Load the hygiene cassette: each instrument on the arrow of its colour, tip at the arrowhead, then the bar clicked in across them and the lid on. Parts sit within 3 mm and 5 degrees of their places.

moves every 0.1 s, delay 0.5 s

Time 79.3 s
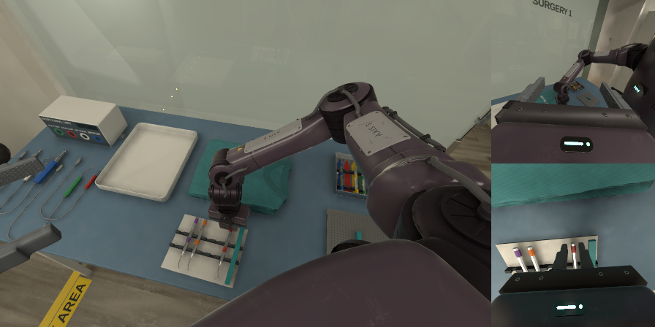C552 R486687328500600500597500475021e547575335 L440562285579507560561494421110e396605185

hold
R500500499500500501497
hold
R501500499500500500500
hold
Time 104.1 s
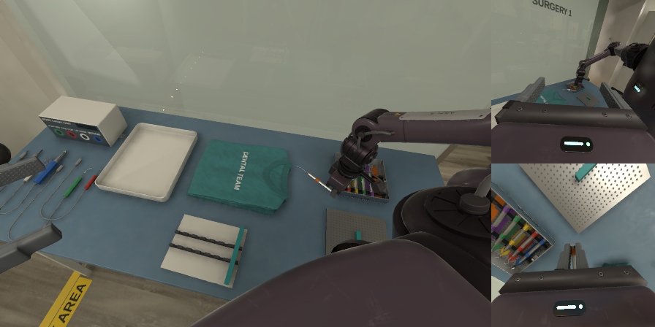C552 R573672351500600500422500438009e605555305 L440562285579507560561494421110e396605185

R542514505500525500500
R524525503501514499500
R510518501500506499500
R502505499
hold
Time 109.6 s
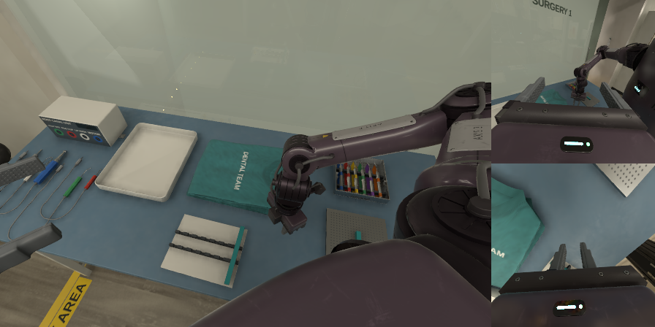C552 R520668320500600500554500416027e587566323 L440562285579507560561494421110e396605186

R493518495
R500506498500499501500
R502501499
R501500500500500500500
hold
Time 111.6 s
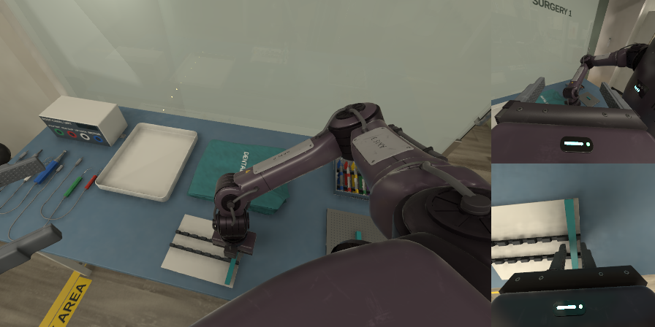C552 R490687308500600500597500475027e552583332 L440562285579507560561494421110e396605185

hold
hold
R501500500
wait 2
R502488500
R503474500
R507468503500503500500
R515469507500506500500
R531479517500511500500e534481498
R546491526500517500500e549480491
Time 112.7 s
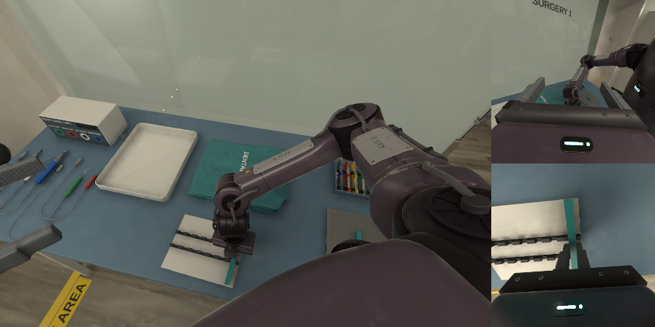C552 R490687308500600500597500475013e552583332 L440562285579507560561494421110e396605186

R554498530500520500500e555481484
R556500531500521500500
R556500531500521500500
R555500530500521500500
R554500530500521500500
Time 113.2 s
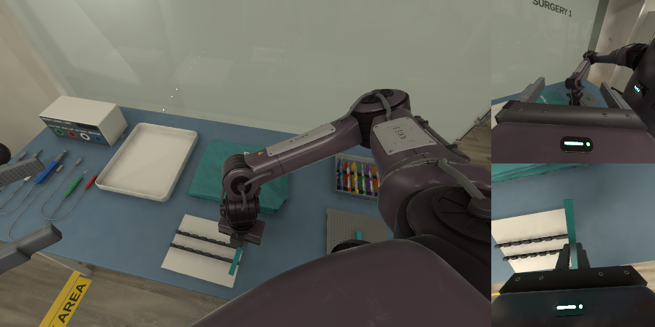C552 R498673313500600500594500466013e563575333 L440562285579507560561494421110e397605186

R554499530501520499500
R554499530501520499500
R554500530500521500500
R554500531500521500500
R555499531501521500500
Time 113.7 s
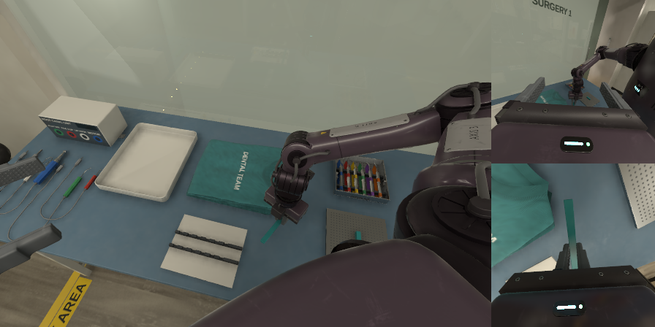C552 R527672330500600500573500432013e590565320 L440562285579507560561494421110e396605185

R554499530501521500500
R554499529500521499500
R554499530500521499500
R553500530500520500500
R553500530501520500500
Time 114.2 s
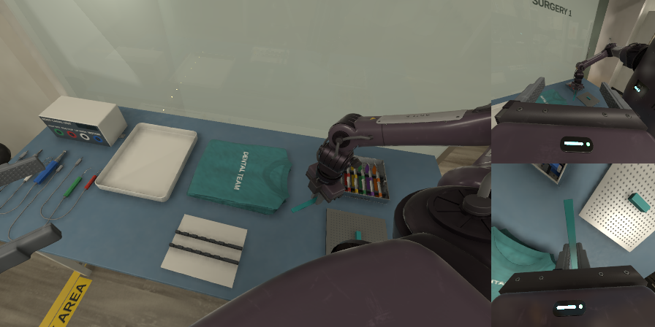C552 R557673347500600500541500409013e602558309 L440562285579507560561494421110e396605186

R551503528501520499500
R538514520501515499500e482514520
R522524512501509499500e479517520 Le499500501
R510517505
hold
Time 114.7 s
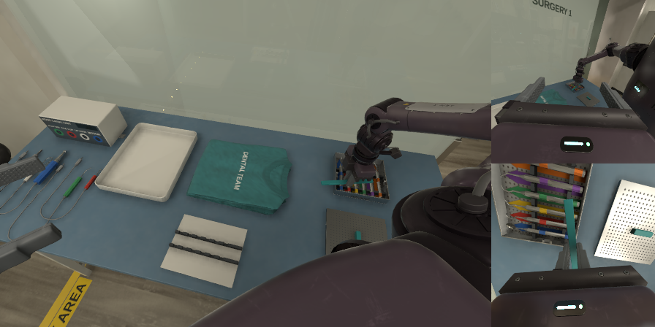C552 R587673365500600499502499400013e602558308 L440562285579507560561494421110e396605186

R501498498500500500500
hold
hold
hold
R499499499
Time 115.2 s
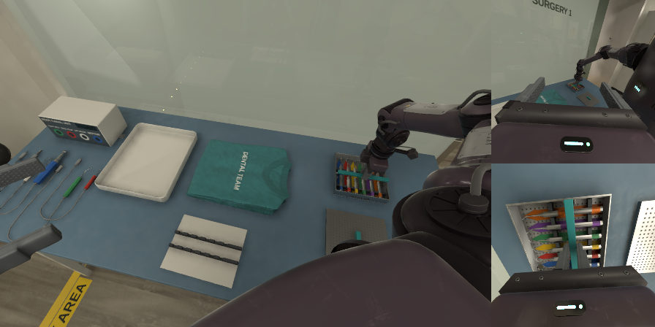C552 R604681375501600500478500402013e595564315 L439562285579507560561493421110e395605185

R498499499
R497498499
hold
R500498498
hold
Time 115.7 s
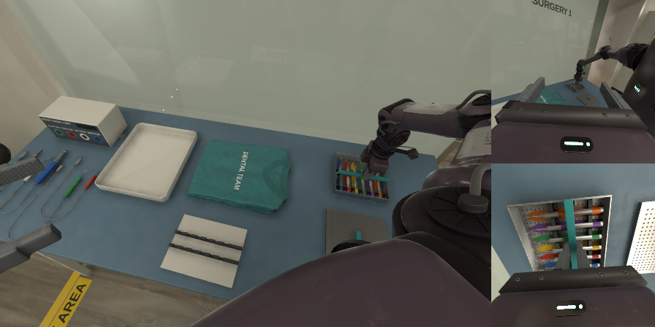C552 R605681375501600500478500402013e595564316 L440562285579507560561494421110e396605185

hold
R499502499501500502500
R498505498501500505500
R499505498
R500504498
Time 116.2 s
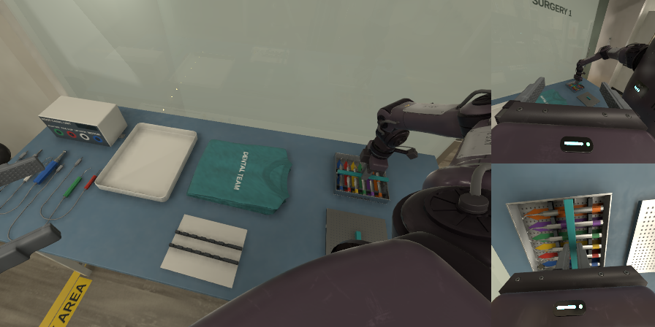C552 R604681375501600500478500402013e595564316 L439562285579507560561494421110e396605185

R501503498
R501503498
R500503498500500498500
R500503499500500497500
R500503499500500497500
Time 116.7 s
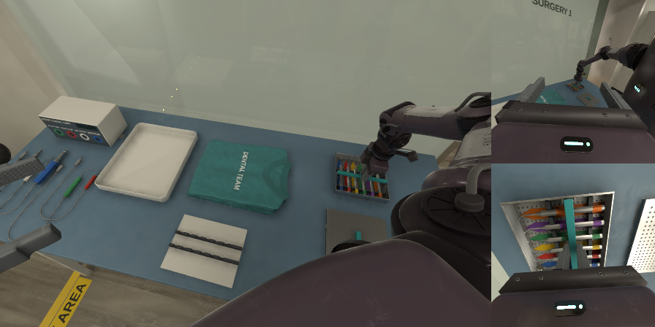C552 R604683375496600500478500402013e594565316 L439562285579507560561494421110e396605185

R499503498500500498500
R499503499
R500505499500500499500
R500508499
R500510499
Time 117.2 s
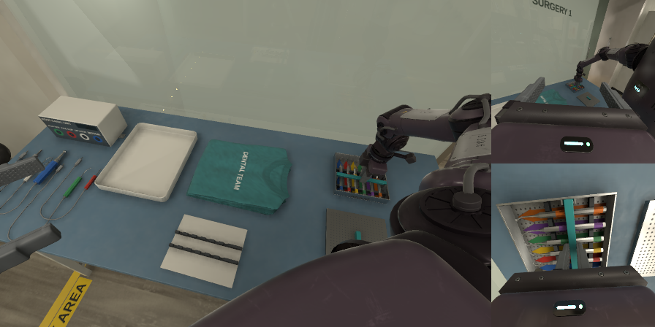C552 R604685375498600500478500402013e593567317 L439562285579507560561494421110e396605185

R500512499
R500512499
R500513499
hold
hold
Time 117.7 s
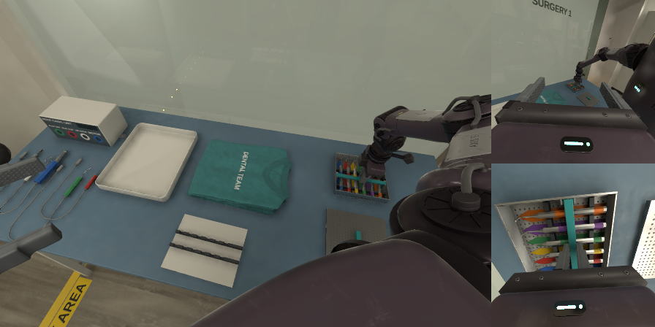C552 R605686376500600500478500402013e592568319 L440562285579507560561494421110e396605186

R500508499
R500503498
R500499498
R500496498
hold
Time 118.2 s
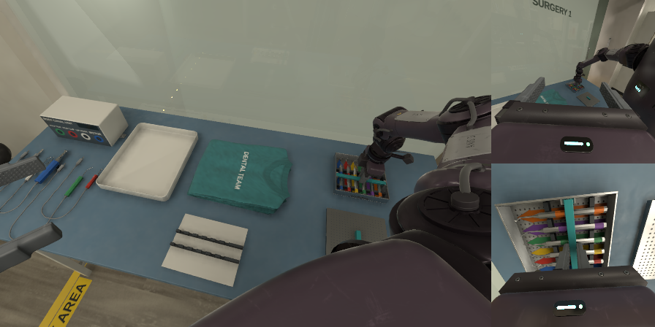C551 R605686377501600501478501403013e592569320 L440563286579507560561494421110e397605187

R499496498
hold
R499496499
hold
hold
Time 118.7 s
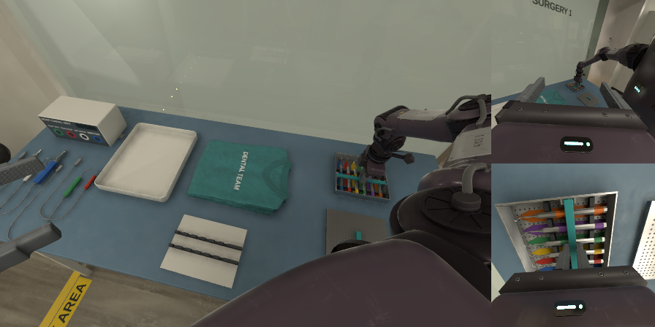C552 R604686374501600500478500402013e593567316 L439562285579508560561494421110e395605185

R499499499
R499500498500500500511
hold
R500499498500500500500
hold
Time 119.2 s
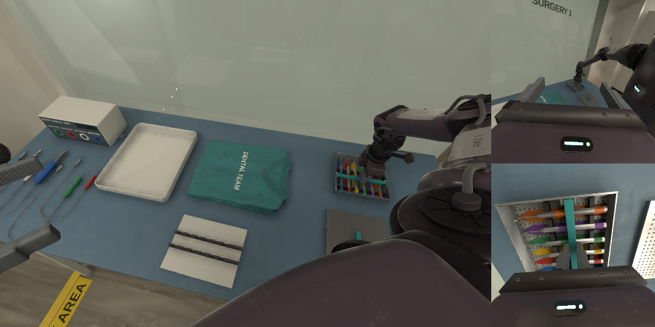C552 R604686374501600499478500402013e592567317 L439562285579507560561494421110e395605185

hold
hold
hold
hold
R500499498
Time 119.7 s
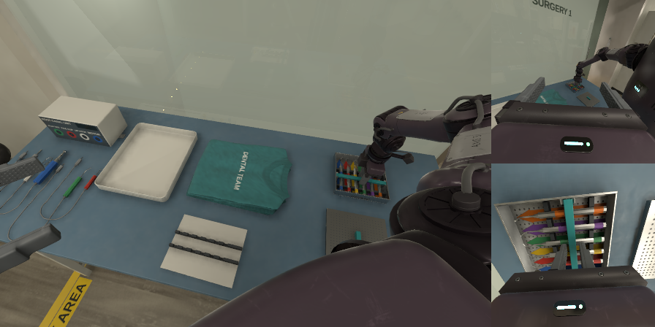C552 R604686375501600500478500402024e592568317 L439562285579507560561494421110e396605185

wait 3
R500487498
R499477495500498499500
R494477482500488495500
R489483467499477491506
R485490456500469487500
R483495451502464485500
R483498449504462485500
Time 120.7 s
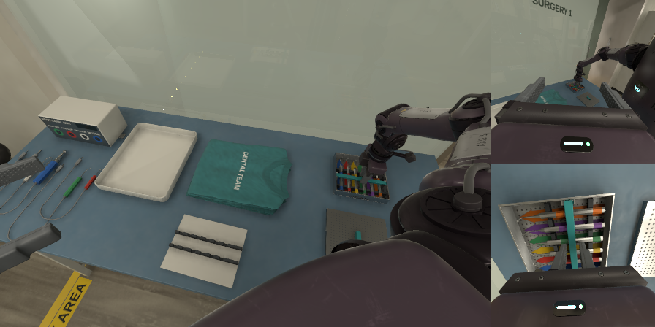C552 R605683374501600500478500402024e593566316 L440562285579507560561494421110e396605185

R483499450505463486500
R482498451507464488500
R482498453509465490500e510484478
R486498460509471492500
R490498469507478494500
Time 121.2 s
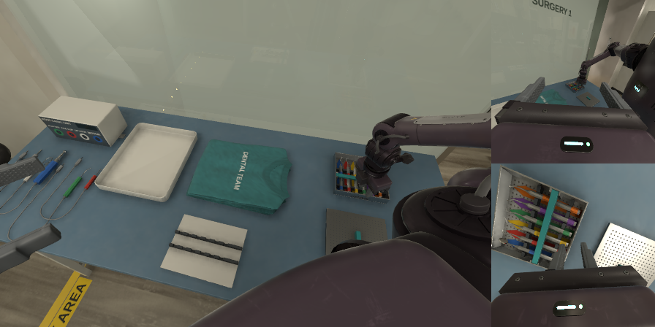C552 R598677354521597508531501405030e605555304 L439562285579507560561494421110e396605185

R492499473506480496500
R491499476507481497500
R491499476508482497500
R492498476508482497500
R493497478507483498500
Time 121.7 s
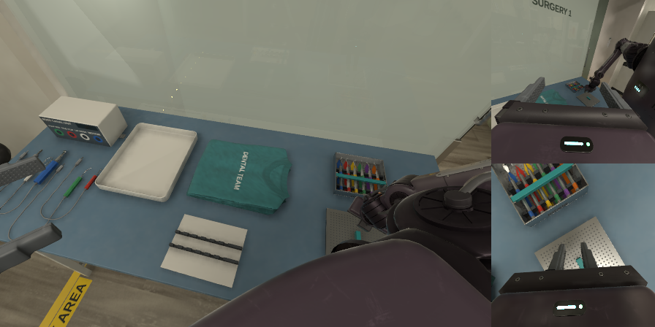C552 R590676331527589537581500441030e611547293 L440562285579507560561494421110e396605186

R496498487505489499500
R498499496
hold
hold
hold
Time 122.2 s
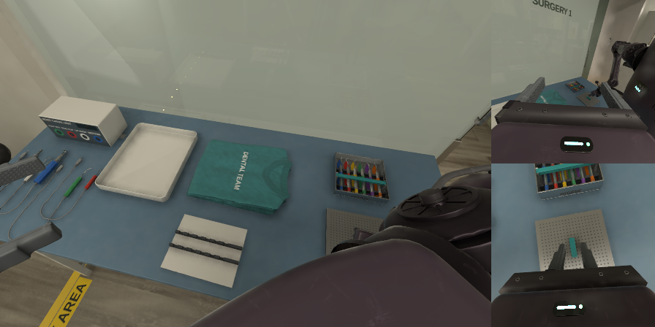C552 R585676316516582555596500472030e609551299 L439562285579507560561494421110e396605186

hold
hold
R500500500
hold
R499499500
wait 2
R502512505
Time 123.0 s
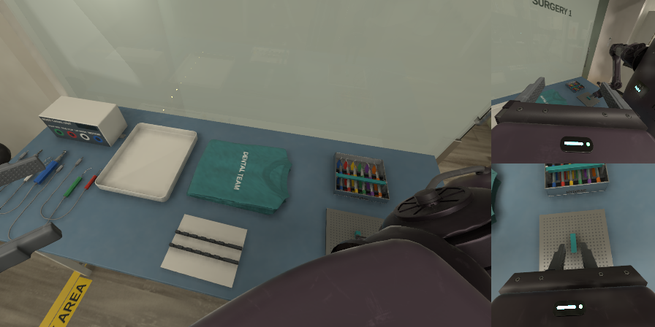C552 R585675315513580559598500478030e607556301 L439562285579507560561494421110e396605186

R503523510
R502523510
R502517506
R501511503
R501506501500500500478
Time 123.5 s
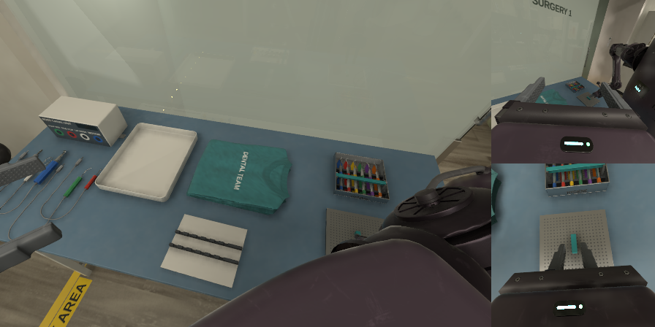C552 R584675315513580559598500478030e607556301 L439562285579507560561494421110e396605186

R500503500
R500501499
R500500499
hold
hold
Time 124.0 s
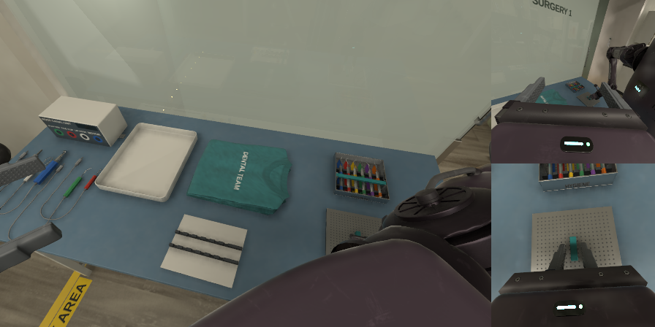C552 R585686319513580559598500478030e604563304 L439562285579507560561494421110e395605186

hold
hold
R500489499
R500479500
R501473503
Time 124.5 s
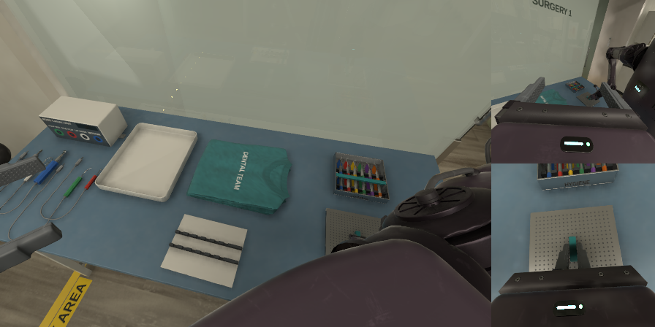C552 R586687320513580559598500478013e604564305 L439562285579507560561494421110e396605186

R501472508
R503479523
R505488539e504476490
R507495548
R508498548
R506498544
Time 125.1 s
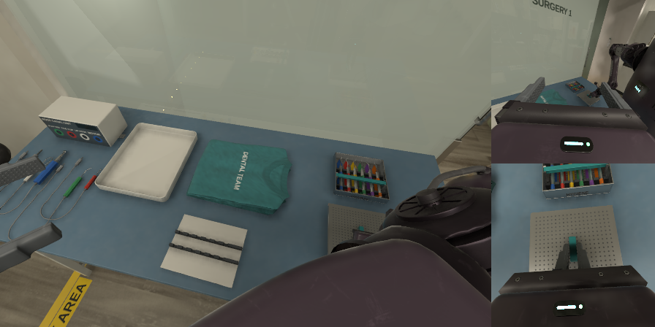C552 R586678321513580558598500478013e607557302 L439562285579507560561494421110e395605186

R505498533
R503498517
hold
R499498498
hold
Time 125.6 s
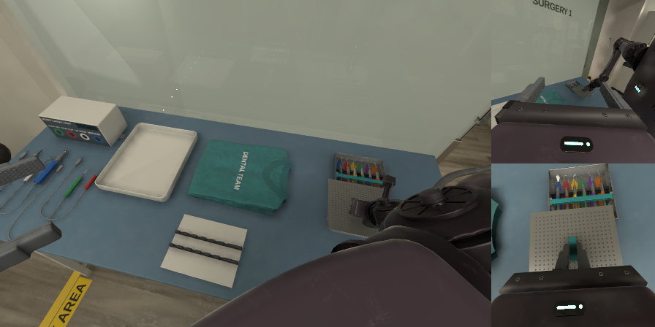C552 R589674344513580559598500478013e609546297 L439562285579507560561494421110e395605186

hold
hold
R505499511
R510500525
R515501538
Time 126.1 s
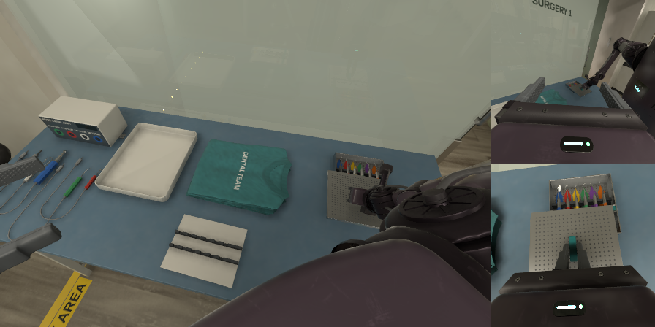C552 R590674351513580559598500478013e609547297 L439562285579507560561494421110e395605186

R518501546
R518501545
R516501538501500499500
R513502523502500497500
R509503509503500496500
R506504502
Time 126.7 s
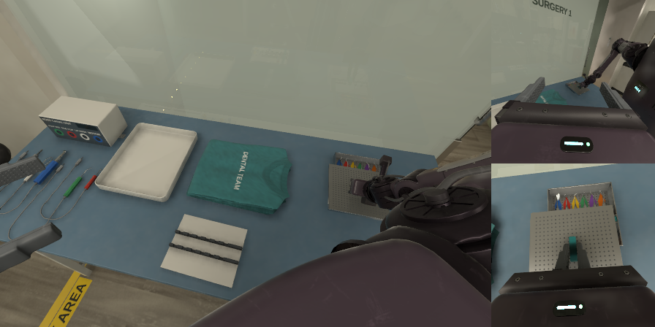C552 R594675362513580559598500478013e608549299 L439562285579507560561494421110e395605186

R505504500501500498500
R506501502
R505500503
R504500502
R502501500500500501500
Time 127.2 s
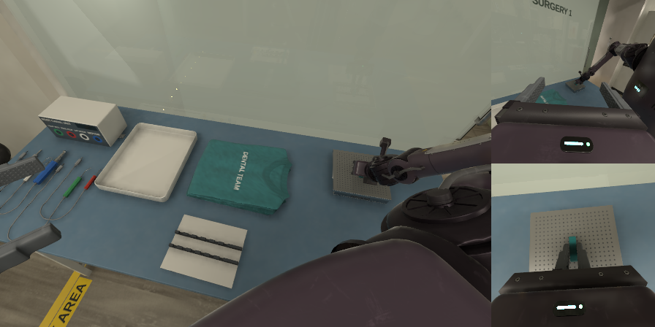C552 R602677379515578560598498478013e606555303 L439562285579507560561494421110e395605185

R502501499500500502500
R501502499499500502500
R500503499499500501500
R500504498499500501500
R499502498
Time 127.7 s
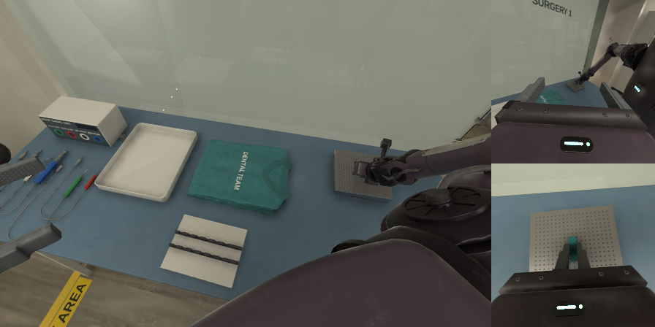C552 R605679381516578560598497478013e605557304 L439562285579507560561494421110e396605185

hold
hold
R499499498500500500517
hold
hold
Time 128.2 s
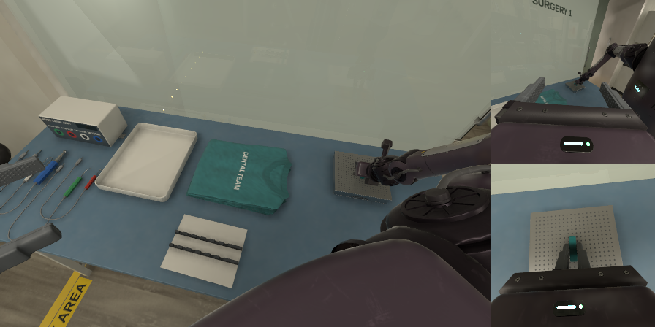C552 R605681381513580559598500478013e604558305 L439562285579507560561494421110e396605185

hold
R500498499
R500498499
hold
hold
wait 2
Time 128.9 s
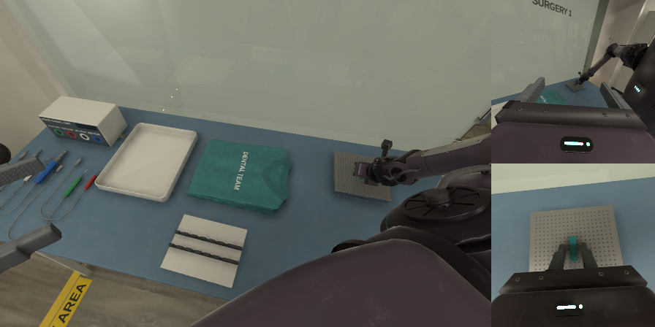C552 R605682381513580559598500478030e604558305 L439562285579507560561494421110e396605186

R500498498
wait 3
R499488496
R498477492
R497471489
R494470485500500500520
R489468478e510476477
R484467470
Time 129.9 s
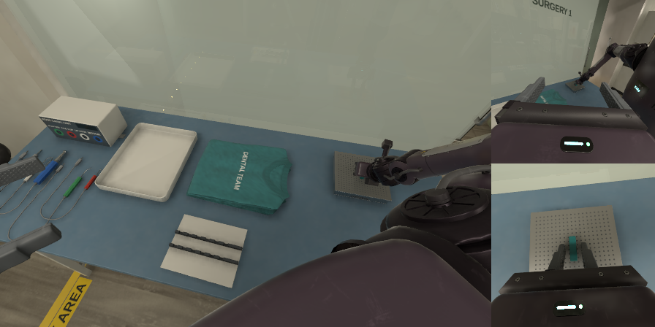C552 R605681381513580559598500478030e605558305 L439562285579507560561494421110e396605186

R480468465
R479470465
R482475470
R487481477
R494490488
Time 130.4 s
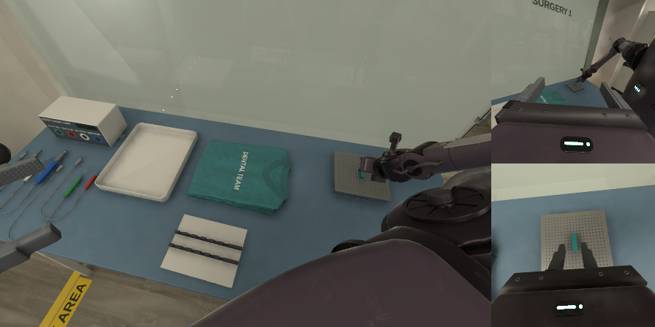C552 R602666374513580559598500478030e610545296 L439562285579507560561494421110e395605186

hold
R500500499
hold
hold
hold
